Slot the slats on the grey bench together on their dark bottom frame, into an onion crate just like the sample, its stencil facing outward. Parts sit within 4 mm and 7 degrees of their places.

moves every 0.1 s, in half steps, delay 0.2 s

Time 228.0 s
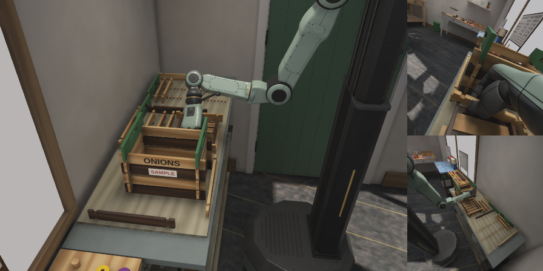C536 R496717535522597485470492405000t520543648i523566650m508552579r487548571e573671563

hold
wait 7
R501500502504496499500
R501500504506494498500
R501500504504494499500
R502500503501496502500
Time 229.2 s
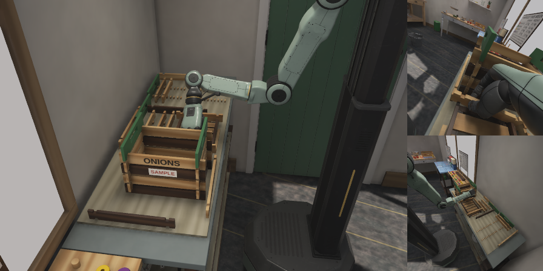C536 R496717535522597488472494404000t520543648i523566650m508552579r487546571e572670563

R501502502501498504500
R503506501501498504500
R504508499502500506500
R504508499500500507500
R504508499500500507500
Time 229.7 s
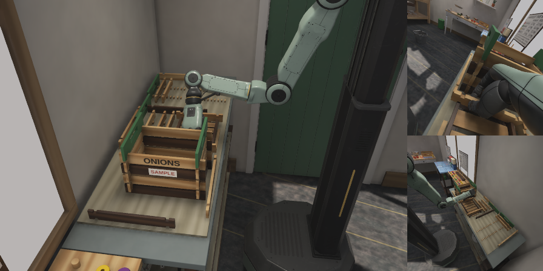C536 R497718536520597490475495403000t520543648i523566650m508552579r487546571e574671562

R502506499502500506500
R502506499501500504500
R502504499499500503500
hold
hold
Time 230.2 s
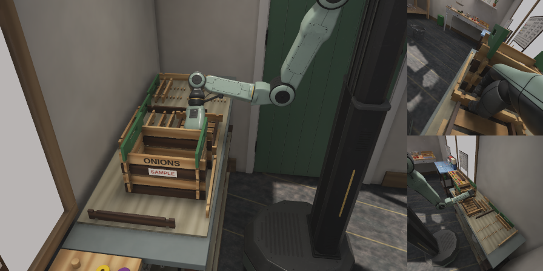C536 R497720535514598490475494403000t520543648i523566650m508552579r487546571e577672562

R500502500t501508497i501492497
Rt500501500i500499500
Rt500499500i500501500
R500500500
Rt500499500
R500498500t500499500i500501500
Rt500497500i499503500
Rt500497500i499504500
Ri499504500m500500502r500500502
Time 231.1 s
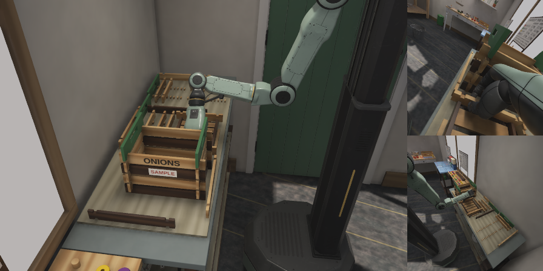C536 R497720535514598490475494403001t519540648i522569650m508552579r487546571e577672562

Rm500498504r500501505
R500496500t500501500m500498505r500501505
R500480500m500498505r500502505
R499462503m500500503r500502504
R492460510501506502500m500500503
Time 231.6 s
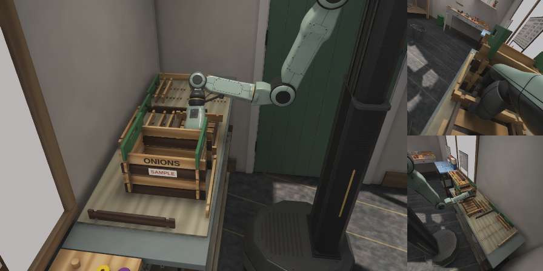C536 R497719535514598490475494403004t519538648i521573650m508550584r487547576e577672562

R482468517501512502500m500501502
R475480524501522502500m500501502r500500501
R469490533501532502500
R466500538504542502500m500501502
R461502542505550504500
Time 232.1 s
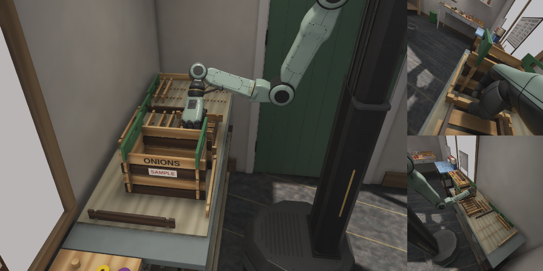C536 R493711540511599489463494407004t519539648i521573650m508551588r487548579e577672563

R460506544503552505500m499501501
R460508544505552507500
R457510544506554505500
R457510544506554505500
R459510543505554507500
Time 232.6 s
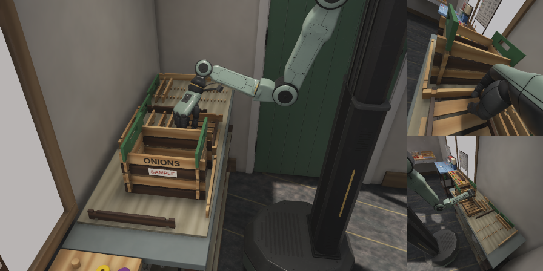C536 R481712552503599489425495435005t519539648i521573650m508552589r487548580e582673564

R458510541505554507500
R458512541506554505500
R458512541506554505500
R458510541506552505500
R459510540506550505500
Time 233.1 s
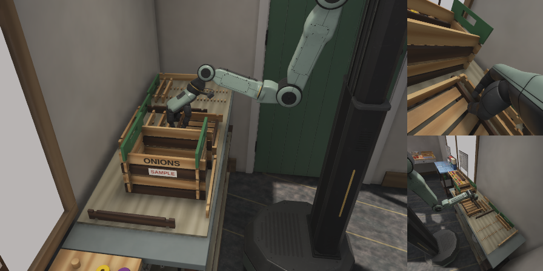C536 R469715564495600493402494480005t519539648i521573650m507552589r487548580e584674563

R463510535506544505500
R468508531505536504500
R470506528504524502500
R475506524504514502500
R486506515
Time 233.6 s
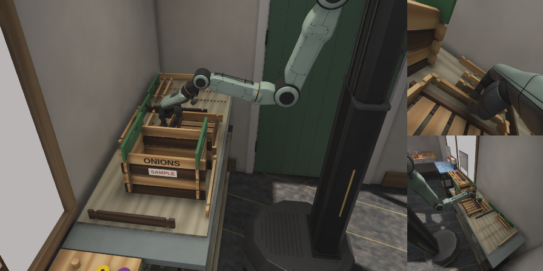C536 R459718574491600500402491520005t519539648i521573650m507552589r487548580e579672562

R493502505501502502500
R500500500
hold
R502502499
R500512500
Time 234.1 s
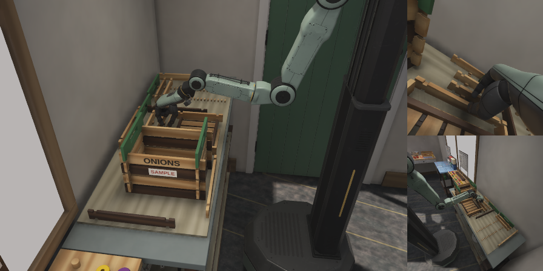C536 R456719577490599501404490524005t519539648i521573650m507552589r487548580e577672562

R500520500
R500524500
R500526500
R500522500
R500514500
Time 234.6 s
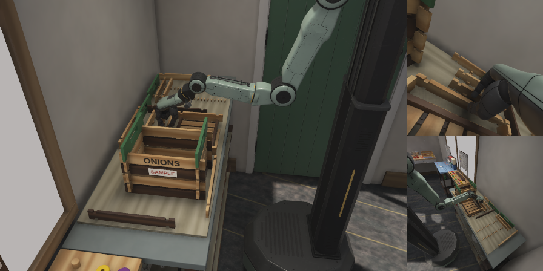C536 R456723577490600501404490524005t519539648i521573650m507552589r487548580e577672562

R500506500
hold
hold
Rt500502500i500497500
Rt500504500i500495500
hold
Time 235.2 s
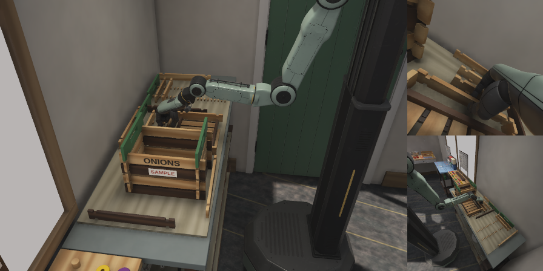C536 R456726577490599501404490524005t519539648i521573650m507552589r487548580e577672562

Rt500503500i501495500
Rt500498500i501495500
Rt501504499i501495498r500500499
Rt501511497i501490496m501500497r500500497
Rt502518494i502487494m501500496r500500496
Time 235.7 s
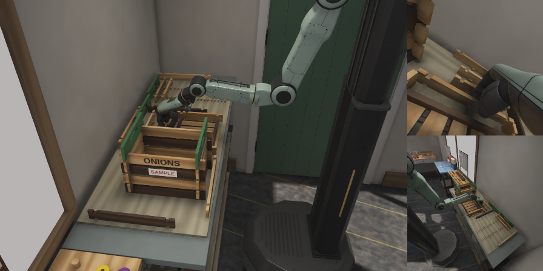C536 R456726577490599501404490524000t519541649i522567651m507552589r487548580e577672562

Rm500500496r500500496
Rt502516495i502486495m500500496r500500497
Ri503485495m500500496r500500497
Rm500500496r500500497
Rt502514495m500500496r500501497
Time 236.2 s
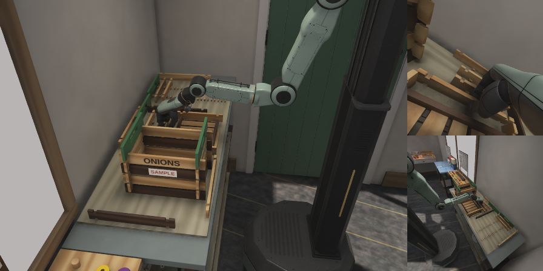C536 R456726577490599501404490524000t519544648i522567650m508552583r487548574e577672562

Rr500497499
Rr500497499
hold
hold
hold
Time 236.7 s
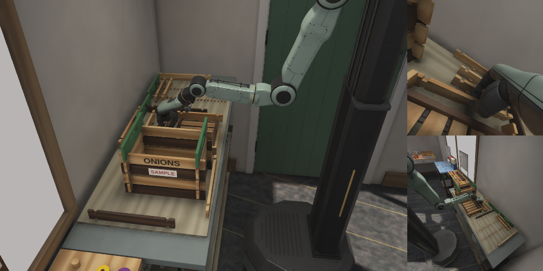C536 R456726577490599501404490524000t519544648i523567650m508552579r487546571e577672562

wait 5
R500480500
R500458500
R502438499
R506428498
R513432494
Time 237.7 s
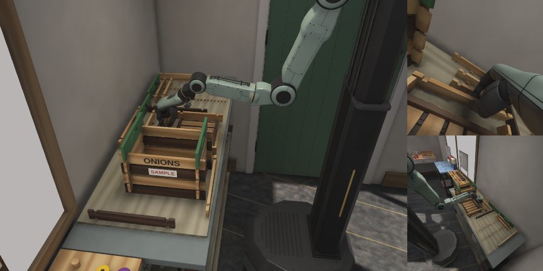C536 R456718577490599501404490524000t519544648i523567650m508552579r487546571e577672562

R520444491
R531466486
R538484481
R538496481
R531498486
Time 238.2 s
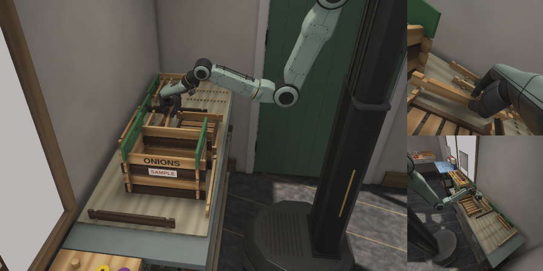C536 R463705574490599501404490524000t519544648i523567650m508552579r487546571e582673561

R519500492
R505500497499498498500
hold
hold
hold
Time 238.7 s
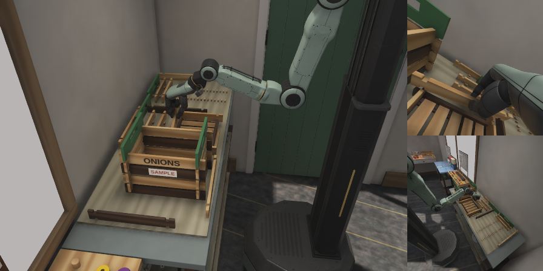C536 R467705571490599501403490524000t519544648i523567650m508552579r487546571e586674561

R500502500500506500500
R500504500502510499500
R500506500502508499500
R499510498501506497500
R500512500501508497500
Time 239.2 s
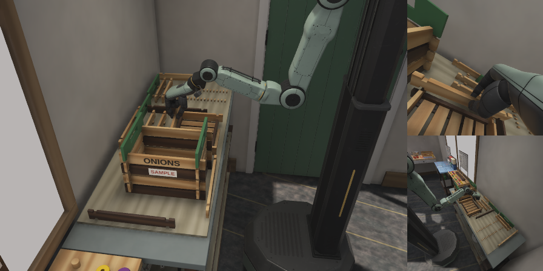C536 R467706572491600502405491528000t519544648i523567650m508552579r487546571e586674560

R500510500500506500500
R500510500
R500510500
R500512500
R500512500
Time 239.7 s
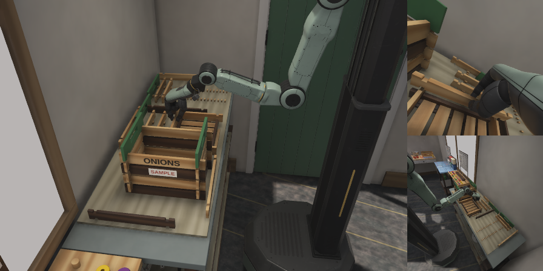C536 R467709572492600502406491532000t519544648i523567650m508552579r487546571e586674560

R500510500
R502510499
R502510499
R500510500
R498510501
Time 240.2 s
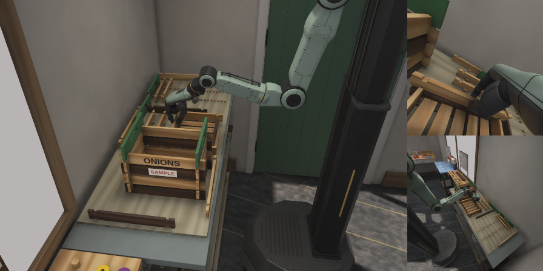C536 R467712571492600502406491532000t519544648i523567650m508552579r487546571e586674560

R500508500
R500506500
hold
hold
R500502500t501510497i501489497
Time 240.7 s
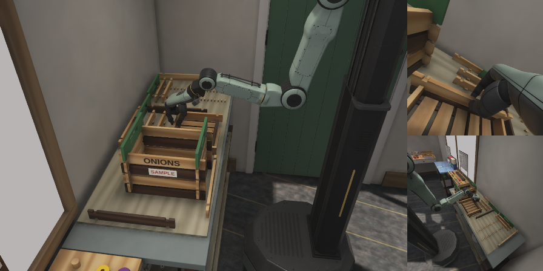C536 R467714572491600502406491532000t519544648i523567650m508552579r487546571e587674560

R500504500t500503499i500497499
Rt500499500i500500499
R500502500i500501500
R500500500t500499500i500501500
R500498500i500501500
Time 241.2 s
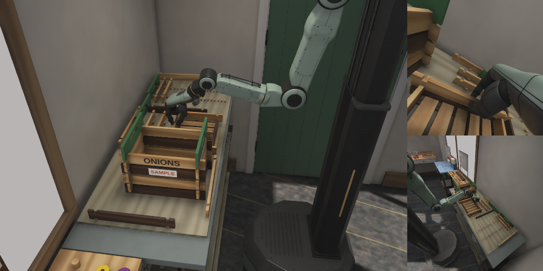C536 R467714571492600502406491532000t519542648i523569650m508552579r487546571e587674560

Rt501497500i500503500
R500498500t501496500i500503500
Rt500497500i499503500m500500502r500500502
Ri499503500m500501504r500501505
R500496500t500501501i499502500m500500505r500501505
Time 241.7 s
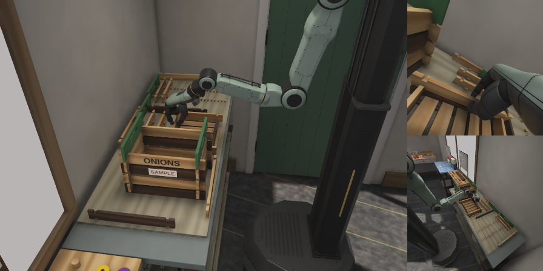C536 R467714571492600502406491532005t519538648i523572650m508552579r487546571e587674560

R500480500m500501505r500502505
R498466501i499500500m500501504r500502504
R492464503m500500503
R482470505m500500502r500501502
R460482513503500501500t500499500m500500502r500500501
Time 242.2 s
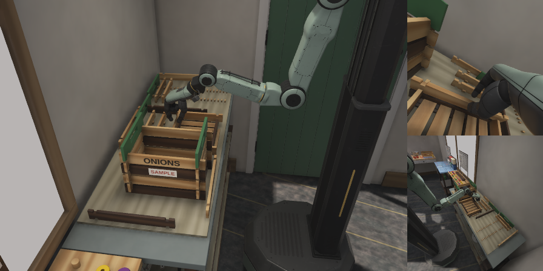C536 R467708572491600502406491532005t519539649i521574650m508553587r487548579e585674560

R440496519507498503500m500500502
R419512524508496504500
R405520528509496506500m500499501
R402526531510496508500
R404528529511496509500
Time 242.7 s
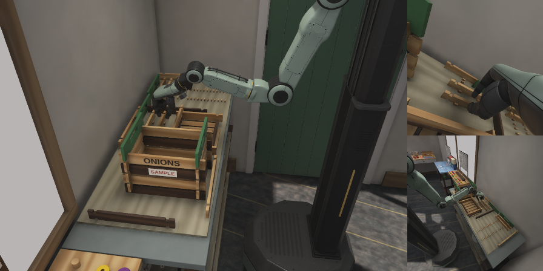C536 R448708577489599507405487529006t519538649i521574650m508553589r487548580e569669562

R410528528510496510500
R418526525508496509500
R424524523510496508500
R430522521507498507500
R442518518505498507500
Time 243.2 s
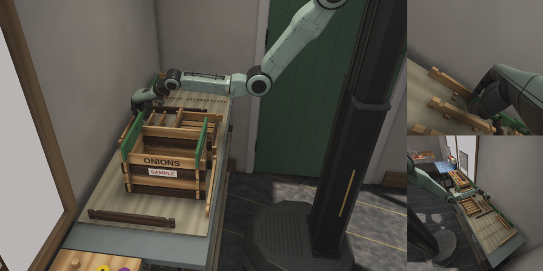C536 R424716585483597516405480524006t519538649i521574650m508552589r487548580e549659565

R456512513
R474508508
R489504502501500502500
hold
hold
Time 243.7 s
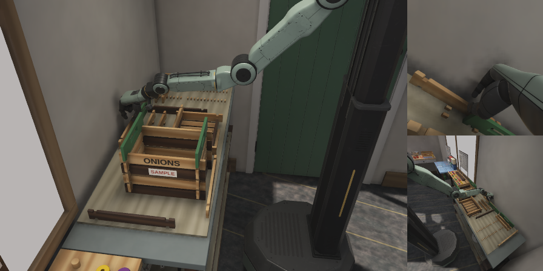C536 R413719588481597518405477523006t519538649i521574650m508552589r487548580e537650566

hold
R500510500
R501522502
R501526502
R500524500
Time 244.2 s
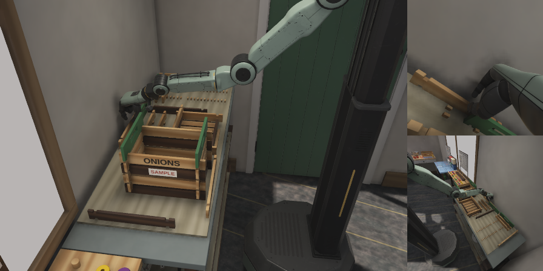C536 R413722588480596518406477523006t519538649i521574650m508552589r487548580e537649566

R499520498
R500516500
hold
hold
hold
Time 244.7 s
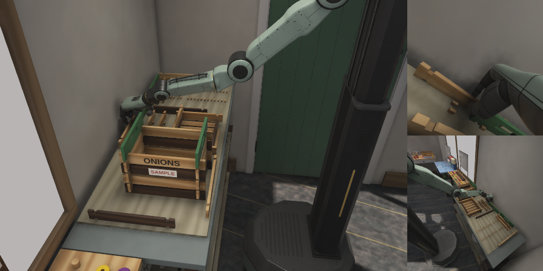C536 R413726588480596518406476523006t519538649i521574650m508552589r487548580e534647567

hold
Rt501505500i501496500
Rt501506500i501494500
Rt500506500
Rt500505500i501494500
Rt500504498i500495498
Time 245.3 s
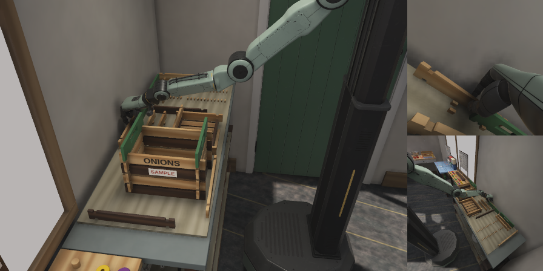C536 R413726588480596518406476523000t520542649i522570651m508552589r487548580e534647567

Rt501510496i501489496m500500497r500501497
Rt502517494i503485494m500499496r500500496
Rt502518494i503485494m500500496
Rm500500496r500500497
Ri502485494m500500496r500500497
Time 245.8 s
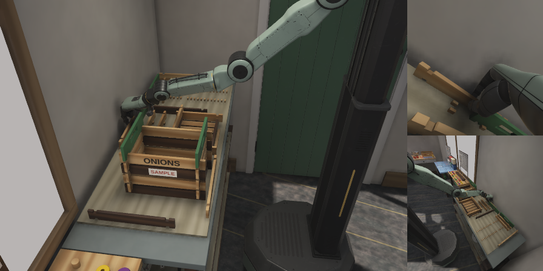C536 R413726588480596518406476523000t520544649i523567650m508552586r487548576e534647567

Rm500500496r500500497
Rm500500496r500501497
Rm500500496r500501497
Rr500497499
Rm500500499r500497499
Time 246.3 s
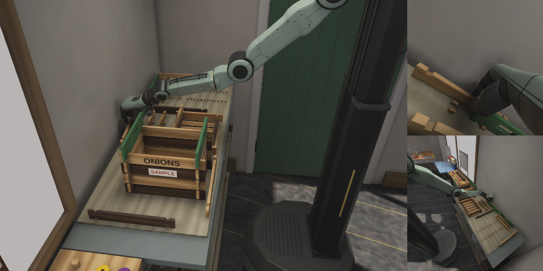C536 R413726588480596518406476523000t519544649i522567650m508552579r487549571e534647567

hold
Rr500499500
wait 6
R500482500
R502462499
R502444499
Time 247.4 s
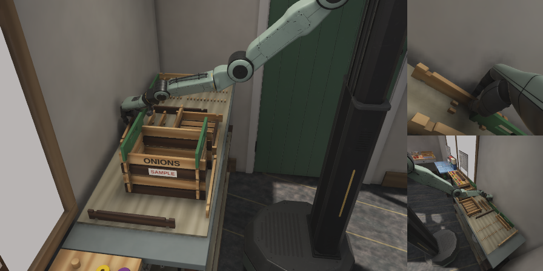C536 R413726588480596518406476523000t519544649i522567650m508552578r487546571e535648567

R506432498
R512422497
R520420494501500497500
R530428491
R541442489
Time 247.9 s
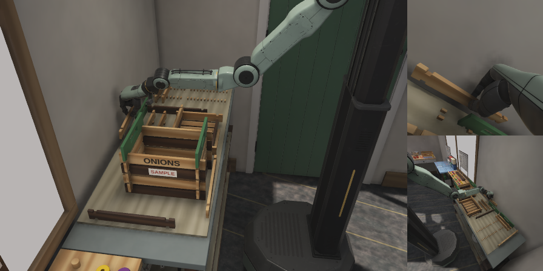C536 R415708588480596518406476523000t519544649i522567650m508552578r487546571e543654566

R553462485
R561476483499500496500
R574488481
R583496477
R581502476
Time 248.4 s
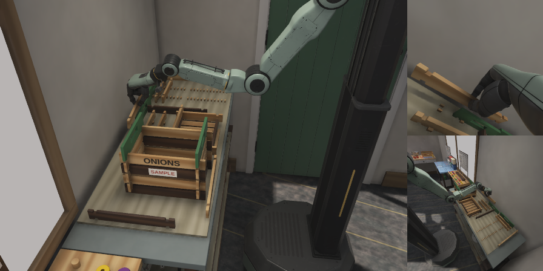C536 R429696584481597518405478523000t519544649i522567650m508552578r487546571e556663563

R569502480
R551502487
R535502491499502496500
R518502495
hold
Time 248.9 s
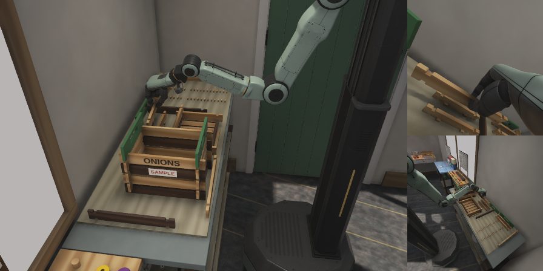C536 R448696579482597518405478523000t519544649i522567650m508552578r487546571e571670561

hold
hold
hold
B492500500
B479500500
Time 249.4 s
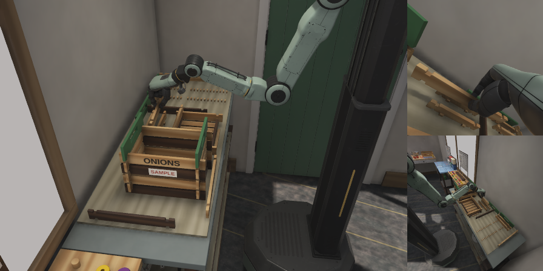C536 R449696578483597518405480523000t519544649i522567650m508552578r487546571e571670561

B466500500
B458500500
B457500500
B462500500
B474500500
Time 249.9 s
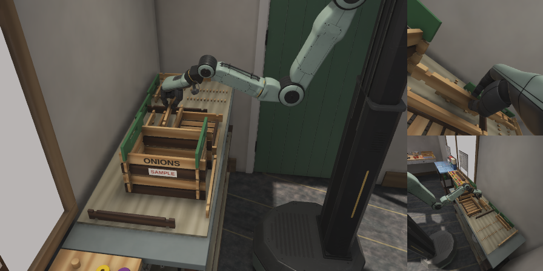C536 R468695576483597518405479523000t519544649i522567650m508552578r487546571e589670559

B489500499
hold
hold
hold
hold
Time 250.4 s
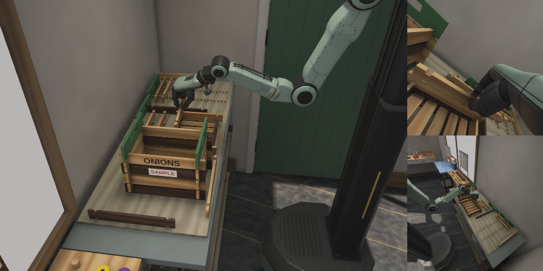C536 R473696576484597518405480523000t519544649i522567650m508552578r487546571e596670558

hold
hold
hold
R513506508
R531508517
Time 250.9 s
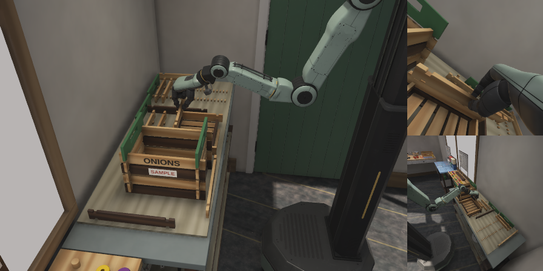C536 R474696576484597518405480523000t519544649i522567650m508552578r487546571e596670558

R549510529
R560514534
R561516526
R560516513501500497500
R560516495
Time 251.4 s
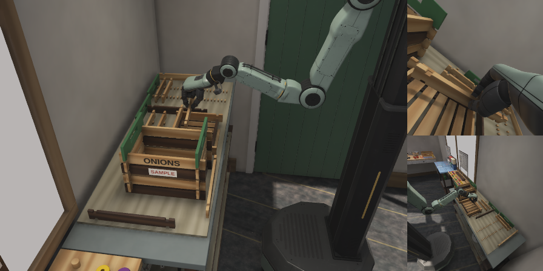C536 R487699582483597517405479523000t519544649i522567650m508552578r487546571e608673559

R557516478
R555516460501500497500
R553516447
R545514442
R535512449499500498500
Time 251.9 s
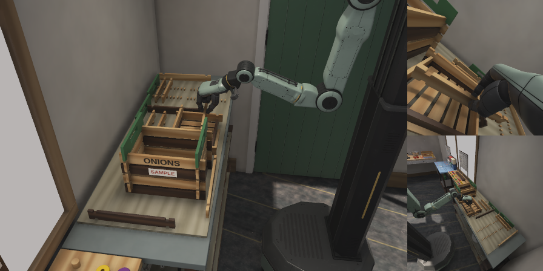C536 R503704575485597518405481523000t519544649i522567650m508552578r487546571e624676556

R526508460
R518506473
R510504486
hold
R500500500499500498500
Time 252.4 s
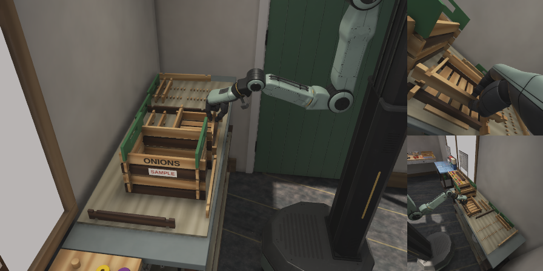C536 R509706565485597518405481524000t519544649i522567650m508552578r487546571e631676556

R500500500
hold
hold
R498504501499502498500
R498508501499504496500
R498510501499506496500
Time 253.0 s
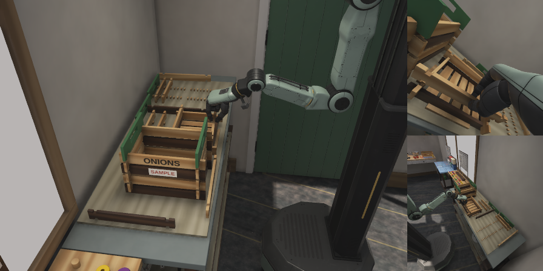C536 R509706565487598517405483524000t519544649i522567650m508552578r487546571e630676556

R498512501499506496500
R500512500499504496500
R500510500
R500510500
R500510500
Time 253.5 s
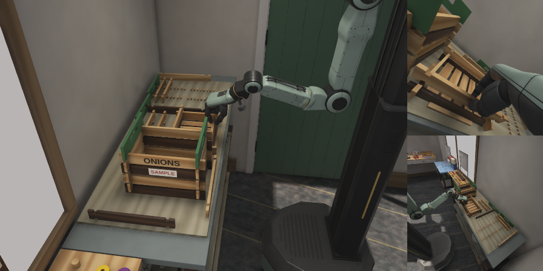C536 R509709566491598517405486528000t519544649i522567650m508552578r487546571e628676556

R500510500
R500510500
R500512500
R500512500
R500510500
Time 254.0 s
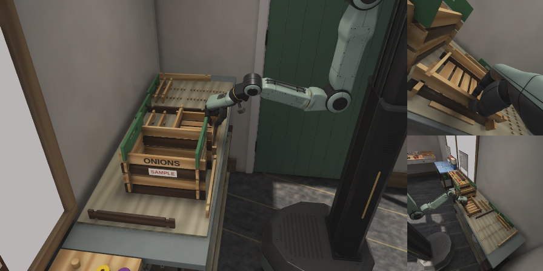C536 R509713566491598517405487528000t519544649i522567650m508552578r487546571e629676556

R500508500
R500508500
R500510500
hold
hold
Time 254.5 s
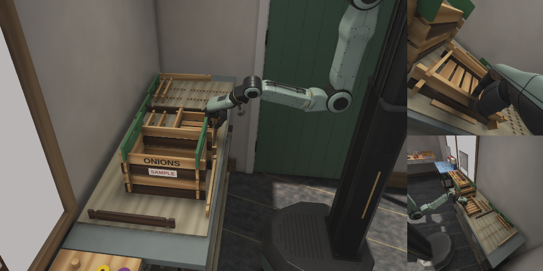C536 R509715566491598517405486528000t519544649i522567650m508552578r487546571e629676556

R500506500t501509497i501492497
Rt500499500i500499500
Ri500501500
R500504500
R501500502t501500500i500501500
